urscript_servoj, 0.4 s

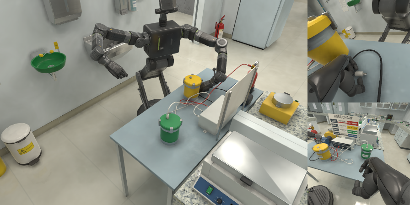R joints 0 114 -8 78 -18 71 147, 400 -472 310, -18 49 -85, 94 34 0, 15, tips 18 26 107, 17 68 108, 6 44 75, -10 40 66, -21 39 59. L joints 85 35 -109 71 131 -74 -81, 432 178 1, -26 13 -96, 34 94 3, 15, tips 17 -26 106, 17 -68 108, 6 -44 74, -10 -40 66, -22 -39 60. Torso joints 279. Base. Camera 1627 -799 1126, -70 31 -64, 40 91 0
servoj([-0.0047, 1.9892, -0.1315, 1.3611, -0.3154, 1.2451, 2.5627]) # right
rq_move(215) # right
set_thumb([0.018, 0.026, 0.107]) # right
set_index([0.017, 0.068, 0.108]) # right
set_middle([0.006, 0.044, 0.075]) # right
set_ring([-0.010, 0.040, 0.066]) # right
set_little([-0.021, 0.039, 0.059]) # right
servoj([1.4756, 0.6172, -1.8953, 1.2440, 2.2885, -1.2900, -1.4191]) # left
rq_move(214) # left
set_thumb([0.017, -0.026, 0.106]) # left
set_index([0.017, -0.068, 0.108]) # left
set_middle([0.006, -0.044, 0.074]) # left
set_ring([-0.010, -0.040, 0.066]) # left
set_little([-0.022, -0.039, 0.060]) # left
set_torso([0.279])
set_base([0.000, 0.000, 0.0000])

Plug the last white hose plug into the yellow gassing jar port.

servoj([-0.0071, 1.9889, -0.1301, 1.3619, -0.3155, 1.2436, 2.5626]) # right
rq_move(214) # right
set_thumb([0.017, 0.026, 0.107]) # right
servoj([1.4606, 0.6130, -1.8961, 1.2315, 2.2850, -1.2811, -1.4312]) # left
rq_move(237) # left
set_thumb([0.018, -0.031, 0.106]) # left
set_index([0.018, -0.061, 0.107]) # left
set_base([0.000, 0.000, -0.0005])
